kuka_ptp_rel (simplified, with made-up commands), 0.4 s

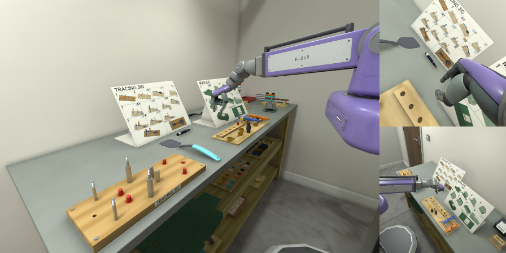R joints 32 82 22 29 -56 -51, 578 -234 132, 0 1 -100, 99 14 0, 7, tips 15 30 122, 15 66 123, 6 37 86, -8 32 78, -18 33 70. Torso joints 704. Base. Camera 282 664 358, 43 -84 -32, -89 -46 -1

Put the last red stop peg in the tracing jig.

PTP_REL {A1 10.83, A2 -1.25, A3 2.7, A4 1.55, A5 -0.17, A6 -3.34}
GRIP(7.0)
